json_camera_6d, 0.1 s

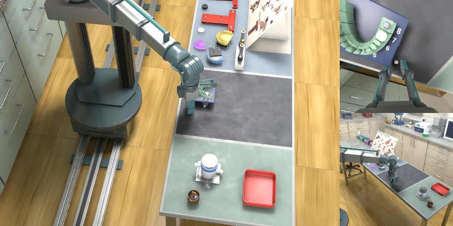R 76 -22 1877, 1 60 80, 27 77 -58, 21. Base. Camera 2367, -1 -60 -80
{"arm": {"position": [0.076, -0.022, 1.877], "rotation": [0.962, -0.228, 0.153, 0.274, 0.768, -0.579], "gripper": 0.021}, "base": [0.000, 0.000, 0.000]}

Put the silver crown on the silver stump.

{"arm": {"position": [0.076, -0.022, 1.877], "rotation": [0.962, -0.228, 0.150, 0.272, 0.768, -0.580], "gripper": 0.010}, "base": [0.000, 0.000, 0.000]}
